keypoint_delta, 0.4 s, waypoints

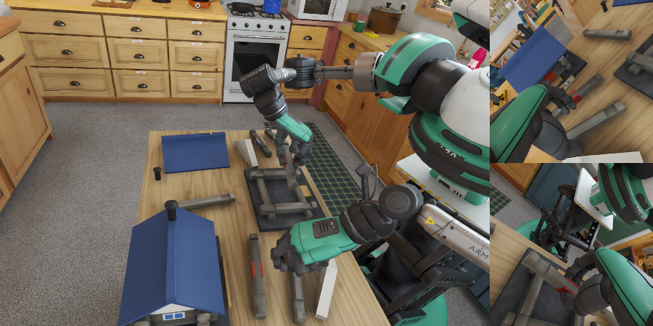R 157 437 600, 0 99 -17, 100 0 2, 14, tips 15 29 124, 23 58 126, 6 59 126, -10 43 56, -22 42 51. L 150 474 331, 0 100 1, 100 0 -5, 49, tips 15 -14 124, 24 -79 125, 6 -78 125, -10 -40 66, -21 -39 60. Base. Camera 1280, 6 60 80, 100 -10 0

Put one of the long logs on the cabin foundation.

R527528475522501498495500504t501515495i499492498m500493497r500500500l501499501 L500499500504501500495501500t500500500i500499500m500500500r500500501l501500500 B501500500
